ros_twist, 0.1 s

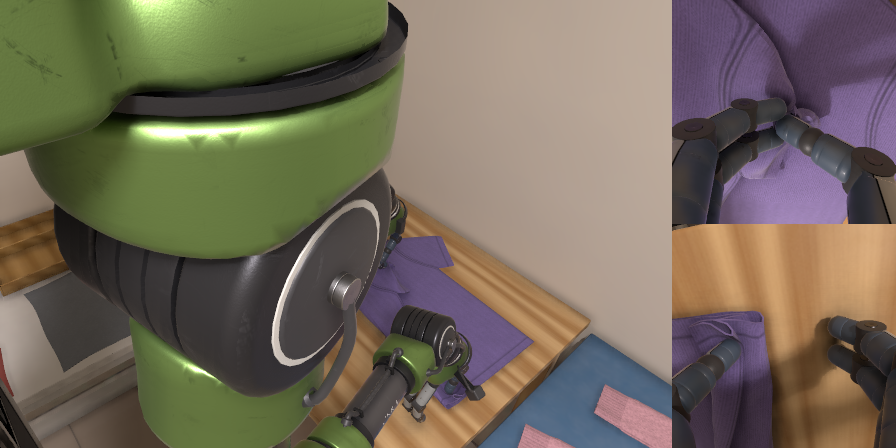R 483 -141 21, 1 0 -100, -100 8 -1, 63, tips 0 -41 145, 12 40 147, -12 40 147. L 643 155 47, 0 0 -100, 100 9 0, 0, tips 0 3 139, 12 -7 143, -12 -6 143. Base. Camera -9 -394 819, 53 57 -63, 76 -65 5

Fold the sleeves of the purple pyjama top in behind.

right_twist: {linear: {x: 0.000, y: 0.000, z: 0.000}, angular: {x: 0.00, y: 0.00, z: 0.00}}
right_gripper: {position: 0.064}
right_thumb: {thumb_x: 0.000, thumb_y: -0.016, thumb_z: -0.001}
right_index: {index_x: 0.000, index_y: 0.000, index_z: 0.000}
right_middle: {middle_x: 0.000, middle_y: 0.000, middle_z: 0.000}
left_twist: {linear: {x: 0.000, y: -0.001, z: 0.009}, angular: {x: 0.00, y: 0.00, z: 0.00}}
left_gripper: {position: 0.000}
left_thumb: {thumb_x: 0.000, thumb_y: 0.000, thumb_z: 0.000}
left_index: {index_x: 0.000, index_y: 0.000, index_z: 0.000}
left_middle: {middle_x: 0.000, middle_y: 0.000, middle_z: 0.000}
cmd_vel: {linear: {x: 0.000, y: 0.000}, angular: {z: 0.00}}
